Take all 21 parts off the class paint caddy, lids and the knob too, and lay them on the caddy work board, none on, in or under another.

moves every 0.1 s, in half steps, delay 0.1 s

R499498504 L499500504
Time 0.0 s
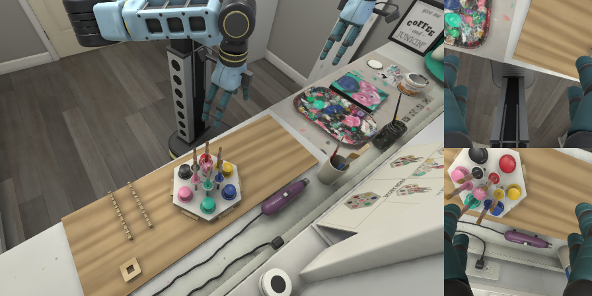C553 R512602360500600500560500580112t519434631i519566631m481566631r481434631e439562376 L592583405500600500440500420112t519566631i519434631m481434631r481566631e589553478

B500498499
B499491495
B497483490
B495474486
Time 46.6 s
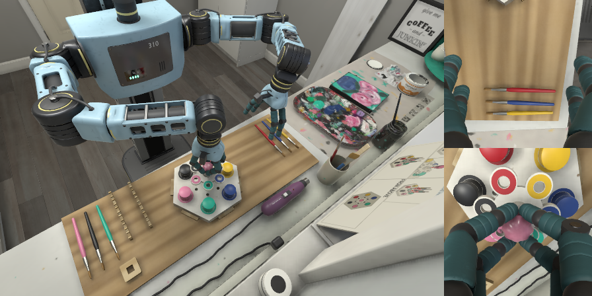C553 R502645339500600500597500477000t520493630i519509630m481508630r481491630e425594335 L545636378483598488443500582112t519564631i519435631m481436631r481564631e556598460

hold
hold
R496498501500506500500r500519490
R496498501500512500500t499506497i500487494m500488494r500513494
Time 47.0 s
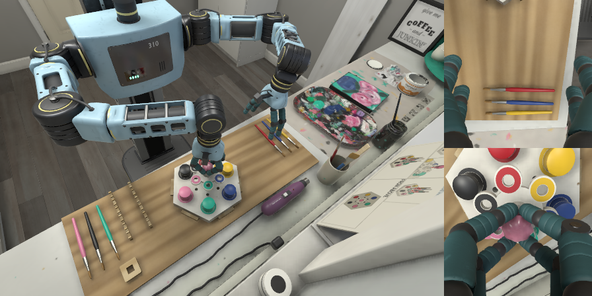C553 R502645339500600500599500484000t520493630i519509630m481508630r481491630e425594335 L545636379483598488443500582112t519564631i519435631m481436631r481564631e556598460

R496498501500516500500t499496500i500500499m500500499r500500499
R496498501500524500500t499490501i500509500m500509500r500492500
R496498501500542500500t499489501i500510500m500510500r500491500
R496498501500566500500t499490501i500510501m500510501r500490501
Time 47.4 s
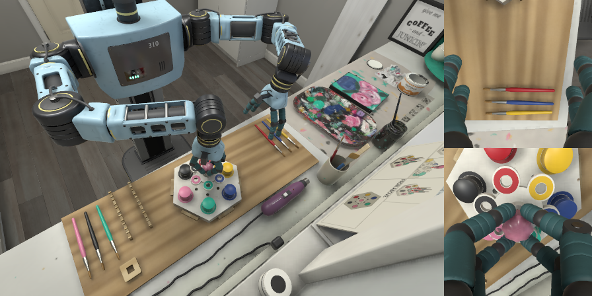C553 R501645339500600500597500476006t519489630i519511630m481511630r481489630e425594335 L545636378483598488443500582112t519564631i519435631m481436631r481564631e556598460

R498498502500598500500t500496501i500508501m500508501r500494501
R498498500500624500500t499500500i500502500m500502500r500498500 L498498500
R498498500500638500500t500502500i500499500m500499500r500501500
R498498500500644500500r500501500
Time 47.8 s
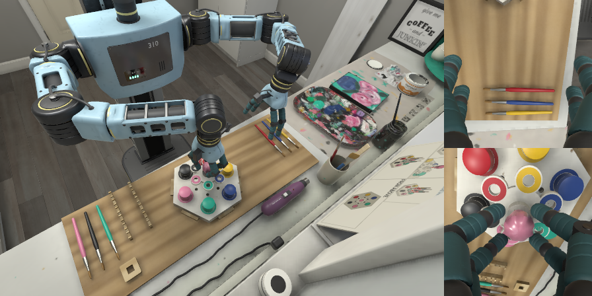C553 R501645339500600500571500430025t519480631i519521631m481521631r481480631e425594336 L545636378483598488443500582112t519564631i519435631m481436631r481564631e556598460

R498500502500646500500
R498500502500646500500
R496500501500646500500
R496498499500646500500e502488502
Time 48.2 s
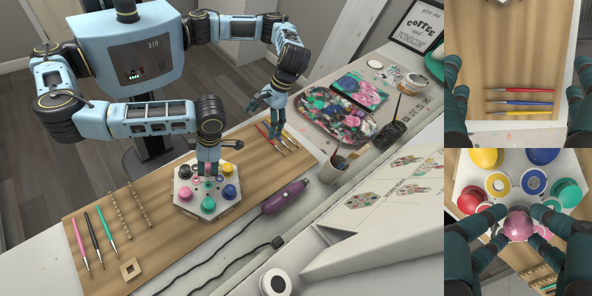C553 R501645339500600500491500400021t519482631i519519631m481519631r481481631e425593336 L545636378483598488443500582112t519564631i519435631m481436631r481564631e556598460

R496498499500646500500
R498498502500646500500
R498498502500644500500
R498498502500644500500
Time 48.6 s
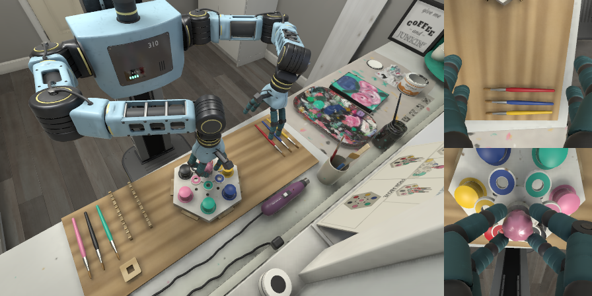C553 R501645339500600501416500445021t519482631i519519631m481519631r481481631e425591336 L545636378483598488443500582112t519564631i519435631m481436631r481564631e556598460

R498498502500646500500
R496498501500646500500
R496500499500646502500e503484507
R496500499500646502500
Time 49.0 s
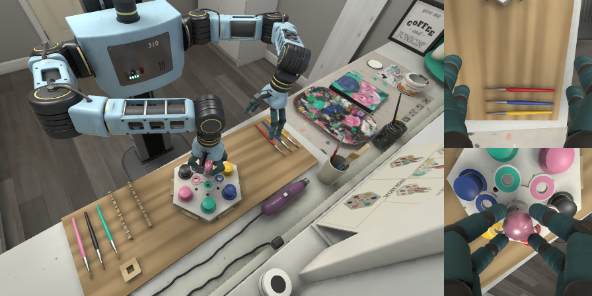C553 R501645339501600500405500530021t519482631i519519631m481519631r481481631e424589336 L545636378483598488443500582112t519564631i519435631m481436631r481564631e556598460

R498498500500646500500
R498498502500646500500
R498498502500646500500
R498498502500644500500
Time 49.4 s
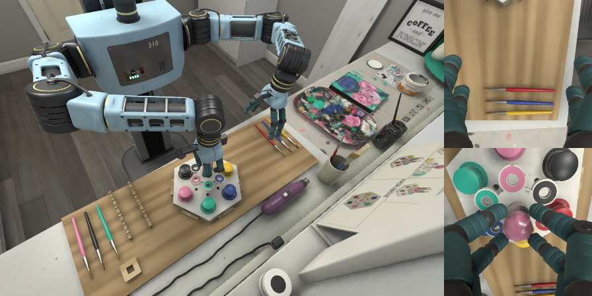C553 R501645339500600500464500593021t519482631i519519631m481519631r481481631e424586337 L545636378483598488443500582112t519564631i519435631m481436631r481564631e556598460

R498498502500644500500
R498498502500646500500
R496500501502646500500
R498500500502638500500
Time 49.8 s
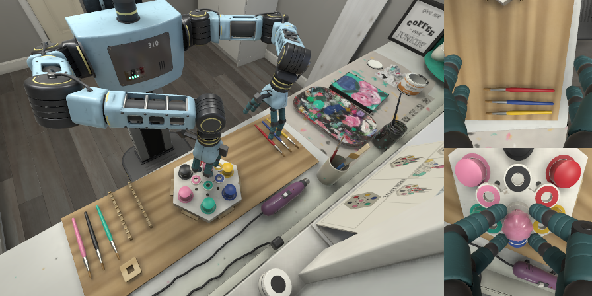C553 R501645339500600499550501587021t519482631i519519631m481519631r481481631e425584338 L545636378483598488443500582112t519564631i519435631m481436631r481564631e556598460

R496498499500596500500
R498498500500548500500
hold
hold
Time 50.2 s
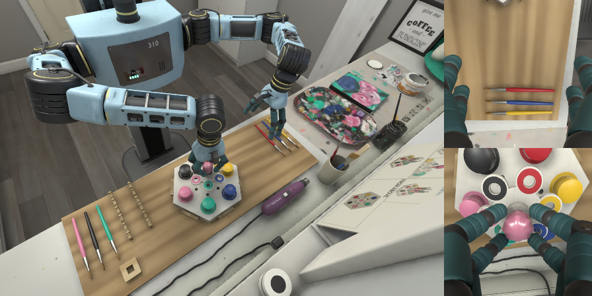C553 R501645339500600500592500540021t519482631i519519631m481519631r481481631e425582339 L545636378483598488443500582112t519564631i519435631m481436631r481564631e556598460

hold
R496498501500496500500t500505500i500496500m500496500r500505500
R496498501500490500500
R496498501500486500500t500505500i500496500m500496500r500505500
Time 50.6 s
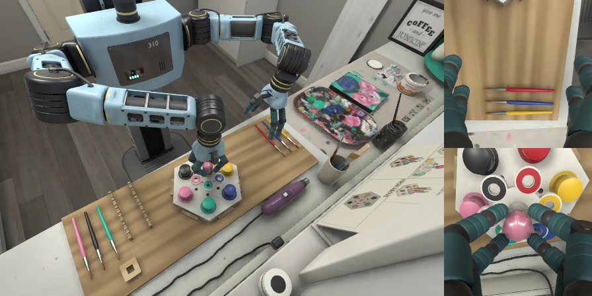C553 R501645339500600500592500540017t519484631i519517631m481517631r481483631e425582339 L545636378483598488443500582112t519564631i519435631m481436631r481564631e556598460

R496500499500484500500t500505500i500496500m500496500r500505500
R496500499500480500500t500505500i500496500m500496500r500505500
R498500502500474498500t500503500i500496500m500496500r500505500e502498502
R498500502500458498500i500499499m500499499r500502499
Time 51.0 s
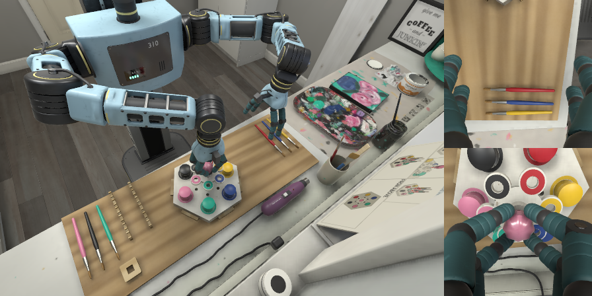C553 R501645339499600500587500550008t519490632i519514631m481514631r481488632e425582339 L545636378483598488443500582112t519564631i519435631m481436631r481564631e556598460

R498500502500440500500t500506497i500491496m500491496r500510495
R498498502500408500500t500510495i500485493m500485493r500517492
R498498502500380500500i500486494m500486494r500516493
R498498502500364498500t499509496i500485494m500485494r500516493
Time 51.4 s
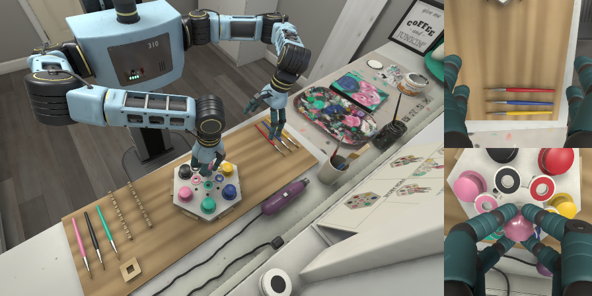C553 R501645339500600500559500581002t519492630i519511630m481511630r481490630e425583339 L545636378483598488443500582112t519564631i519435631m481436631r481564631e556598460

R496496501500358498500t499510495i500484492m500484492r500517491
R496496501498356498500t499512494i500482491m500482491r500519490
R496496501498354500500
R498496502498354500500
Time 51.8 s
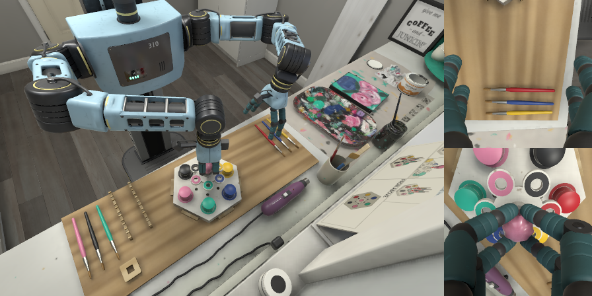C553 R501645339500600500476500597001t519493630i519510630m481510630r481491630e424586337 L545636378483598488443500582112t519564631i519435631m481436631r481564631e556598460

R496496501500356500500t499511495
R496496501500356500500
R496496501500356500500
R496496501500354498500
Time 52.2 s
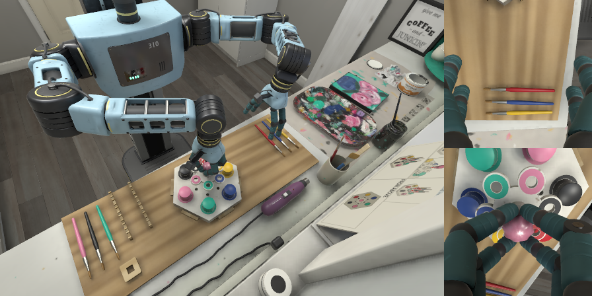C553 R501645339500600500410500543000t519493630i519510630m481509630r481491630e425588337 L545636378483598488443500582112t519564631i519435631m481436631r481564631e556598460

R496496501500354498500
R496496501500356498500
R496496501500356500500e504506501
R496496501500356500500
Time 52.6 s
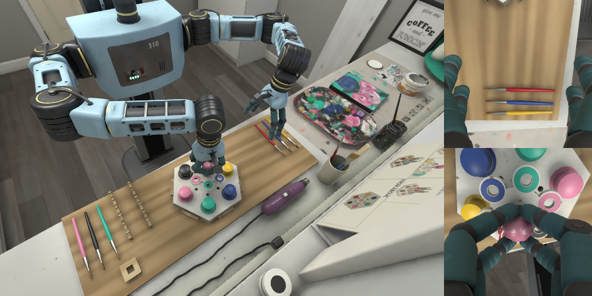C553 R501645339500600500410500457000t520493630i519510630m481509630r481491630e424591336 L545636378483598488443500582112t519564631i519435631m481436631r481564631e556598460

R496496501500354498500
R496496501500354498500
R496496501500354498500
R496496501500356500500
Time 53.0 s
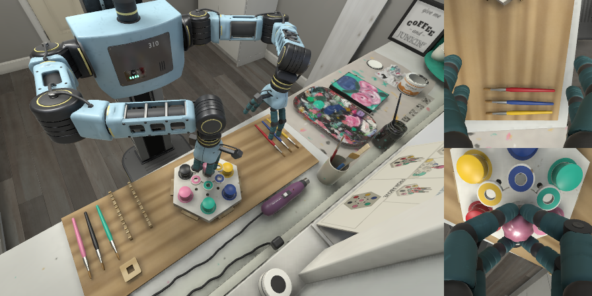C553 R501645339500600500477500403000t520493630i519510630m481509630r481491630e424592336 L545636378483598488443500582112t519564631i519435631m481436631r481564631e556598460

R496496501500356500500
R496496501500356500500
R496496501500354498500
R498496502500354498500
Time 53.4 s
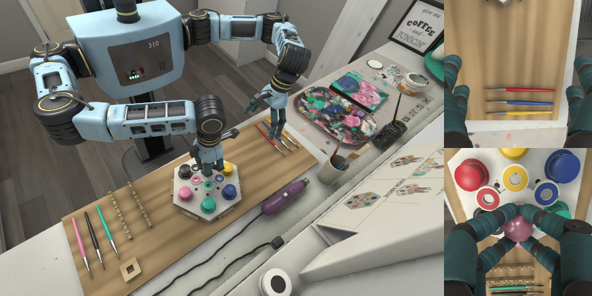C553 R501645339500600500560500420000t520493630i519510630m481509630r481491630e425594336 L545636378483598488443500582112t519564631i519435631m481436631r481564631e556598460

R498496502500364500500
R498496502500404500500
hold
hold
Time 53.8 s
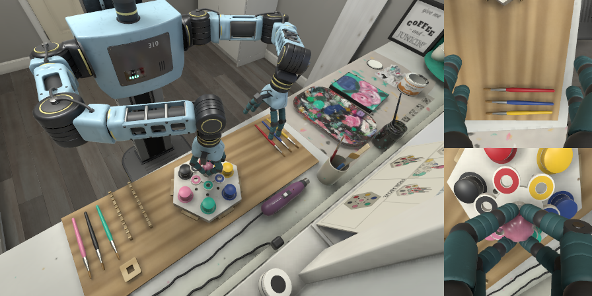C553 R501645339500600500598500481000t520493630i519510630m481509630r481491630e425595335 L545636378483598488443500582112t519564631i519435631m481436631r481564631e556598460

Rt499509496i500486493m500486493r500516492
Rt499507497i500488495m500489495r500513494
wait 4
R498494502
hold
hold
R497496504500504500500t499506498i500490496m500490496r500511495
R497496504500510500500t499499499i500497498m500498498r500503498
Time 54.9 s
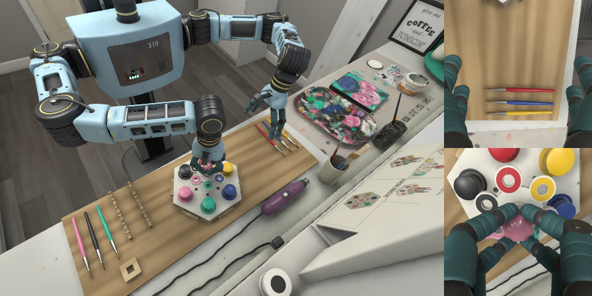C553 R501645339500600500599500483001t520493630i519510630m481509630r481491630e425595335 L545636378483598488443500582112t519564631i519435631m481436631r481564631e556598460

R498496502500516500500t499492500i500505500m500506500r500494500
R496496501500522500500t499490501i500508501m500508501r500491501
R496496501500540500500t499490501i500509501m500509501r500491501e500490502
R496496501500564500500i500508502m500508502r500492501
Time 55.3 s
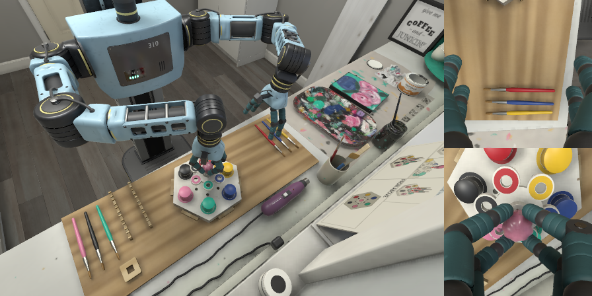C553 R501644339500600500597500475011t519486630i519513630m481514630r481487630e425595336 L545636378483598488443500582112t519564631i519435631m481436631r481564631e556598460

R498498502500598500500t500498500i500503501m500503501r500497500
R498500500500624500500
R498500500500638500500t500501500i500499500m500499500r500501500
R496500501500644500500
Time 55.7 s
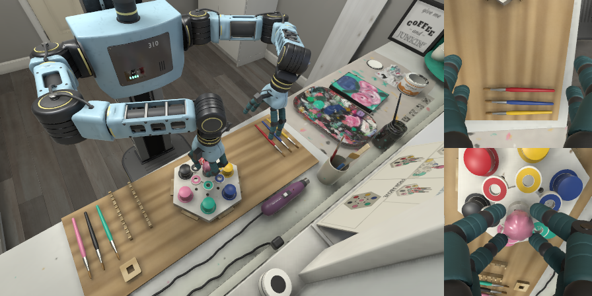C553 R501644339500600500571500430023t518480631i519520632m481520632r481480631e425593336 L545636378483598488443500582112t519564631i519435631m481436631r481564631e556598460

R496498501500646500500
R496498501500646500500
R498498500500646500500
R498498500500646500500
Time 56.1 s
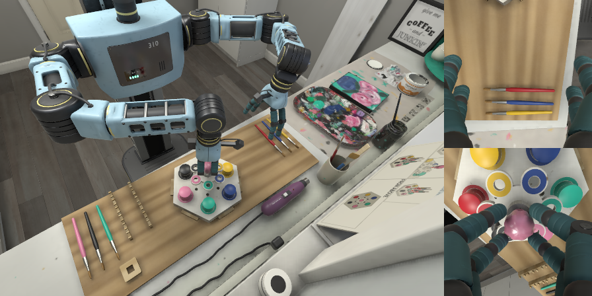C553 R501644339500600501491501400021t518481631i519519631m481519631r481481631e425592336 L545636378483598488443500582112t519564631i519435631m481436631r481564631e556598460

R498498502500646500500
R496500501500644500500
R496500501500644502500e505488505
R498498502500646502500
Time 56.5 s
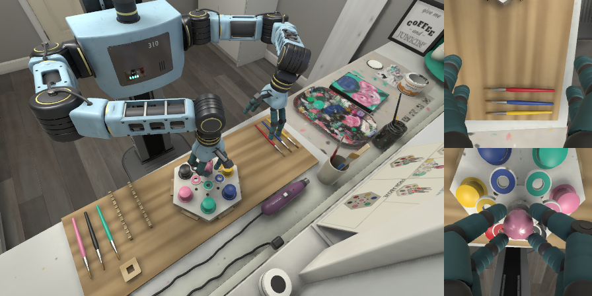C553 R501644339500600500417501445021t518481631i519519631m481519631r481481631e424591336 L545636378483598488443500582112t519564631i519435631m481436631r481564631e556598460

R498498502500646500500
R498498500500646500500
R496498499500646500500
R496498499500646500500
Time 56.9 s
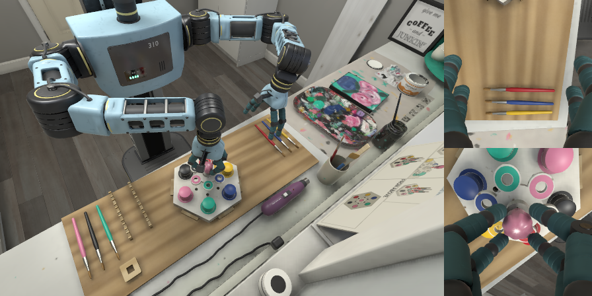C553 R501644339500600500405500530021t518481631i519519631m481519631r481481631e424589336 L545636378483598488443500582112t519564631i519435631m481436631r481564631e556598460

R498498502500644500500e505482507
R498500502500644500500
R498498502500646500500
R496498501502646500500
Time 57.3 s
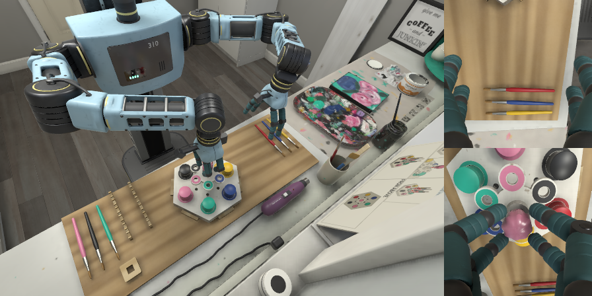C553 R501644339500600500464500593021t518481631i519519631m481519631r481481631e424586337 L545636378483598488443500582112t519564631i519435631m481436631r481564631e556598460

R498498500502646500500
R498498500502646500500
R498500500500646502500
R498498502500638500500
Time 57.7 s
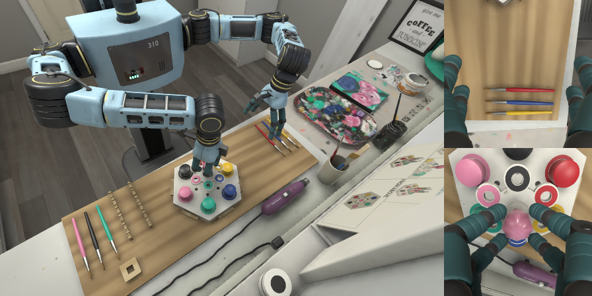C553 R501644339500600500550500586021t518481631i519519631m481519631r481481631e425583338 L545636378483598488443500582112t519564631i519435631m481436631r481564631e556598460

R496498501500596500500
R496498501
R496500499500514500500
hold
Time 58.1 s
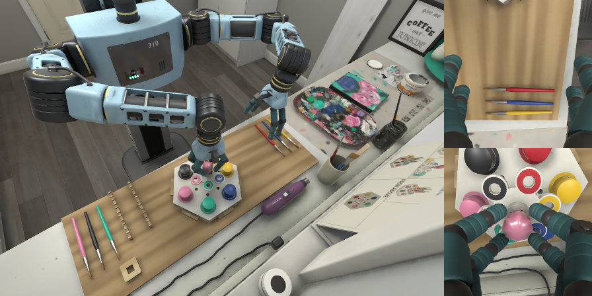C553 R501644339500600500592500540021t518481631i519519631m481519631r481481631e425581339 L545636378483598488443500582112t519564631i519435631m481436631r481564631e556598460

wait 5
R496500499
hold
hold
R498500502
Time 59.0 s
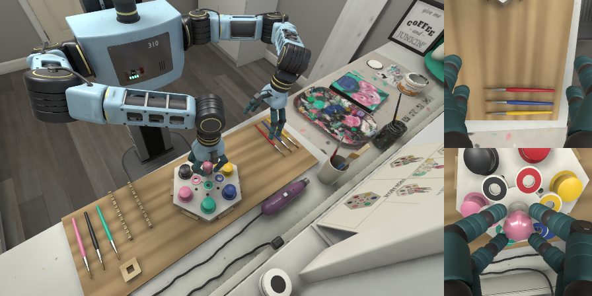C553 R501644339500600500592500539021t518481631i519519631m481519631r481481631e425581339 L545636378483598488443500582112t519564631i519435631m481436631r481564631e556598460

hold
R498498502500498500500t500505500i500494500m500494500r500505500
R498498500500494500500
R498498498500488500500t500505500i500494500m500494500r500505500
R498500500500486500500t500505500i500494500m500494500r500506500
R498500500500484500500t500505500i500494500m500494500r500505500
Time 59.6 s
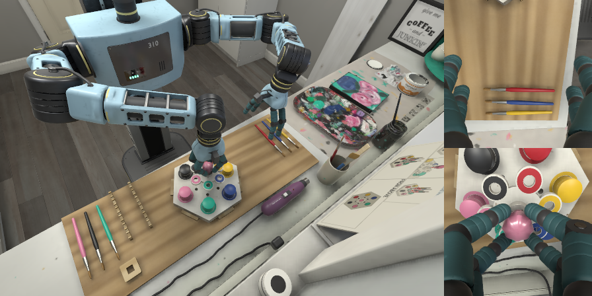C553 R501644339500600500591500542011t518486631i519514631m481514631r481486631e425582339 L545636378483598488443500582112t519564631i519435631m481436631r481564631e556598460

R498500500500478498500t500499500i500499500m500499500r500503500
R498500500500466498500t500505498i500491496m500492496r500508496
R498500500500450500500t500510495i500483491m500484492r500516492
R498500500500424500500t500514493i500477488m500479489r500521489
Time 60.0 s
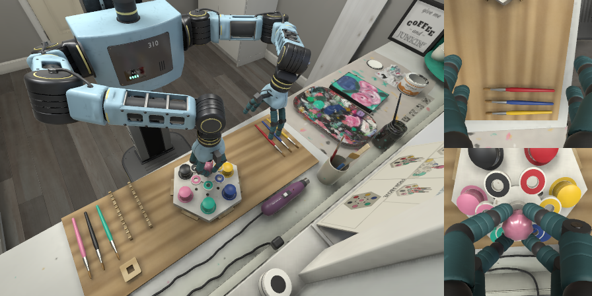C553 R502645339500600500584500554008t519488631i519512632m481511632r481488632e425582339 L545636378483598488443500582112t519564631i519435631m481436631r481564631e556598460

R496498501500394500500t500508496i500484493m500487494r500513494
R496496499500370498500t499508496i500484492r500512494
R496496499500360498500t499509496i500482491m500485492r500515492
R496496499498356500500t499511495i500480490m500483491r500517491
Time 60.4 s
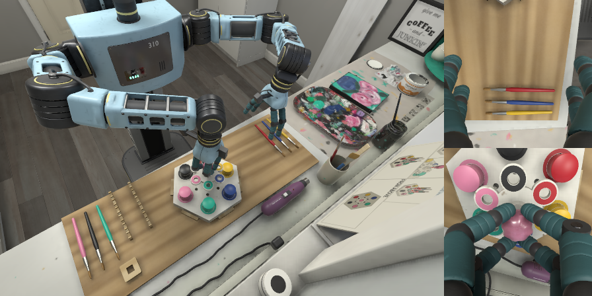C553 R502645339500600500541500591004t520490630i519511631m481508630r481491630e425585338 L545636378483598488443500582112t519564631i519435631m481436631r481564631e556598460

R498496502498356500500i500479489r500518491
R498496502498356500500e502506500
R498496500500356498500
R498496500500354498500
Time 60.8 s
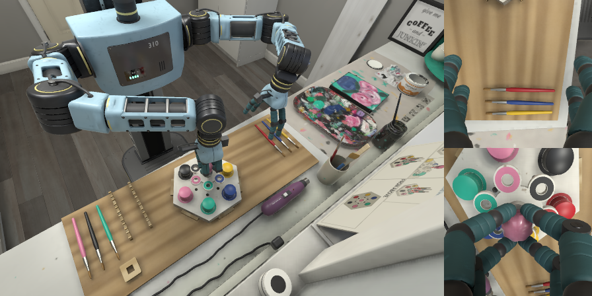C553 R502645339500600500455500590003t520491629i519510631m481507630r481492630e425587337 L545636378483598488443500582112t519564631i519435631m481436631r481564631e556598460

R498496500500354498500
R498496500500354498500
R498496500500356500500
R498496500498356498500
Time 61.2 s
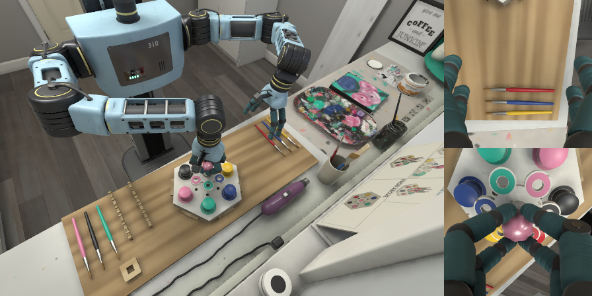C553 R501645339500600500402500521003t519491629i519510631m481507630r481492630e425589337 L545636378483598488443500582112t519564631i519435631m481436631r481564631e556598460

R498496502500356498500
R498496502500356498500
R498496500500356500500
R498496502500354498500
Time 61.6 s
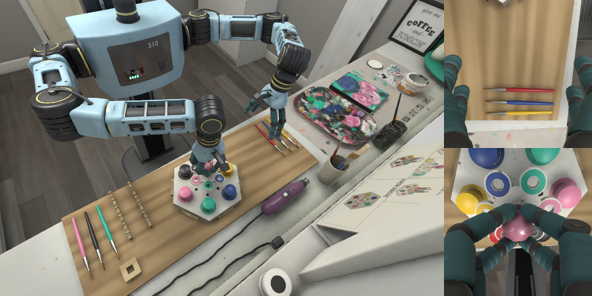C553 R501645339500600500421500438003t519491629i519510631m481507630r481492630e425591336 L545636378483598488443500582112t519564631i519435631m481436631r481564631e556598460

R498496502500354498500
R498496502500354498500
R498496502500356500500
R498496502500356500500
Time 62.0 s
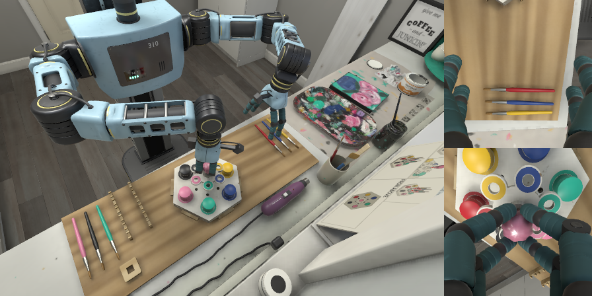C553 R501645339500600500499500400003t520491629i519510631m481507630r481492630e425593336 L545636378483598488443500582112t519564631i519435631m481436631r481564631e556598460

R498496502500356500500e504500503
R498496502500354498500
R498496502500354500500
R498496502500382500500
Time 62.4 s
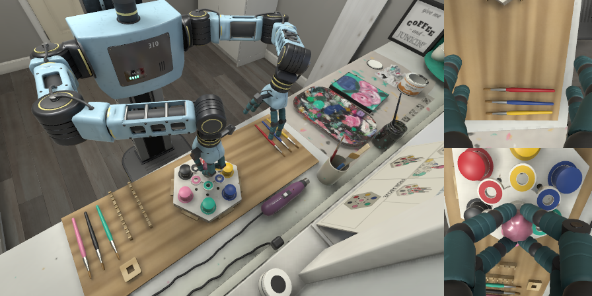C553 R501645339500600500577500436003t520491629i519510631m481507630r481492630e425594336 L545636378483598488443500582112t519564631i519435631m481436631r481564631e556598460

R498496502500430500500
hold
R498496502500492500500t499509497i500483492m500486493r500515493
Rt499507498i500486494m500489495r500512495
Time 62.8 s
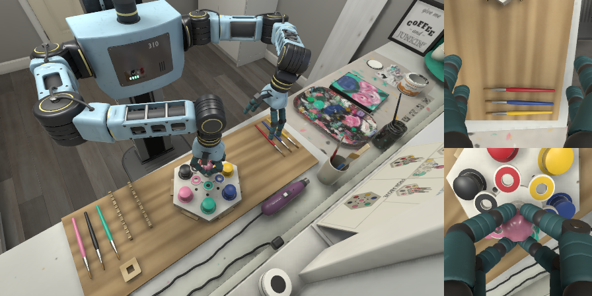C553 R502645339500600500599500483003t520491629i519510631m481507630r481492630e425594336 L545636378483598488443500582112t519564631i519435631m481436631r481564631e556598460

Rt499507497m500488494
Ri500485493
R496498501500504500500t499506497i500487494m500490495r500511495
R496498501500508500500t499500499i500495497m500498498r500503498
R496498501500514500500t499493501i500505500m500508501r500494501
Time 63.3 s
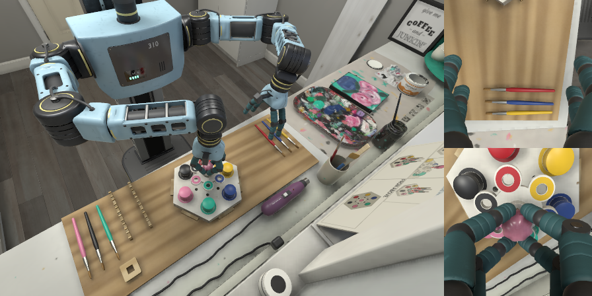C553 R502644339500600500599500483004t520490630i519510631m481508630r481491630e425594336 L545636378483598488443500582112t519564631i519435631m481436631r481564631e556598460

R498498502500518500500t499492501i500508500m500510501r500491501
R498496502500530500500t499492501i500508500m500511501r500490501
R498498502500552500500t500494501i500507500r500491501
R496498501500580500500t500498500i500502500m500503500r500496500
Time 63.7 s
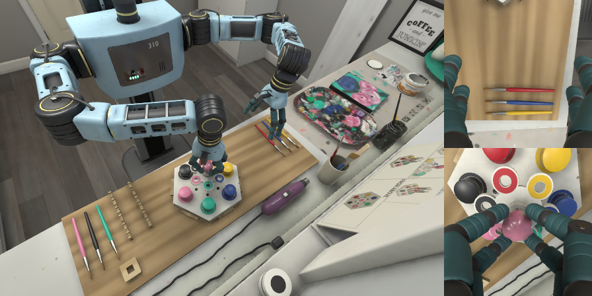C553 R502644339500600500596500473018t519483631i519517631m481516631r481484631e425594336 L545636378483598488443500582112t519564631i519435631m481436631r481564631e556598460

R496500501500610500500r500499500
R496500499500632500500t500501500m500499500r500501500
R498498500500642500500t500501500
R498498502500646500500r500501500
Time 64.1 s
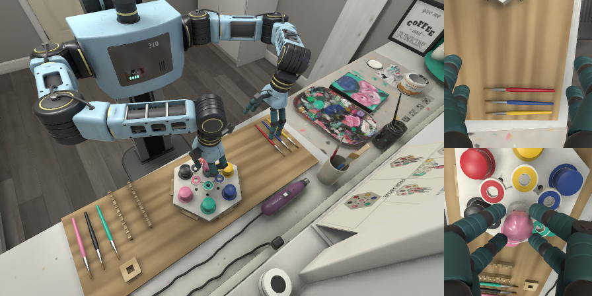C553 R501644339499600500564501423022t519481631i519519631m481519631r481480631e425594336 L545636378483598488443500582112t519564631i519435631m481436631r481564631e556598460

R498498502500646500500
R496500501498646500500
R496500499498646500500e500486502
R498498502498646500500
